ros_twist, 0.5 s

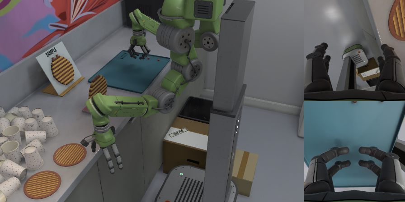R 483 -280 71, 0 0 -100, -100 0 0, 20, tips 19 -18 131, 18 18 131, -18 18 131, -18 -17 131. L 251 517 43, 0 0 -100, 87 -50 0, 126, tips 18 74 147, 18 -74 147, -18 -74 147, -18 74 147. Base. Camera -308 1288 940, 34 -75 -56, -92 -40 -3

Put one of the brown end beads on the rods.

right_twist: {linear: {x: -0.010, y: -0.184, z: -0.078}, angular: {x: 0.00, y: 0.00, z: 0.00}}
right_gripper: {position: 0.020}
right_thumb: {thumb_x: 0.000, thumb_y: 0.000, thumb_z: 0.000}
right_index: {index_x: 0.000, index_y: 0.000, index_z: 0.000}
right_middle: {middle_x: 0.000, middle_y: 0.000, middle_z: 0.000}
right_ring: {ring_x: 0.000, ring_y: 0.000, ring_z: 0.000}
left_twist: {linear: {x: 0.000, y: -0.001, z: 0.000}, angular: {x: 0.00, y: 0.00, z: 0.00}}
left_gripper: {position: 0.126}
left_thumb: {thumb_x: 0.000, thumb_y: 0.000, thumb_z: 0.000}
left_index: {index_x: 0.000, index_y: 0.000, index_z: 0.000}
left_middle: {middle_x: 0.000, middle_y: 0.000, middle_z: 0.000}
left_ring: {ring_x: 0.000, ring_y: 0.000, ring_z: 0.000}
cmd_vel: {linear: {x: 0.000, y: 0.000}, angular: {z: 0.000}}
